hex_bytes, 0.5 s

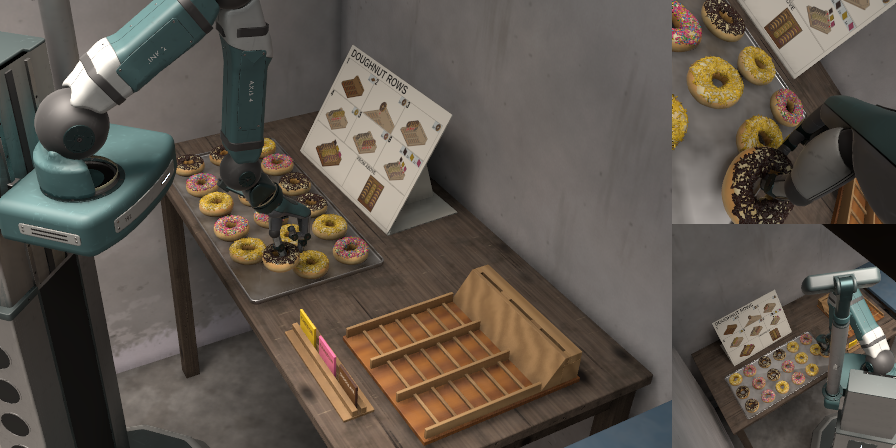R -80 1038 1399, 1 99 -14, 82 7 57, 12, tips 15 28 124, 15 67 126, 6 44 68. Base. Camera 1903, 1 57 82, 100 -1 0

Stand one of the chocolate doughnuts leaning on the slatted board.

500A347B26748E6B42FFF7F580C7FB8008008008018007EA800800800
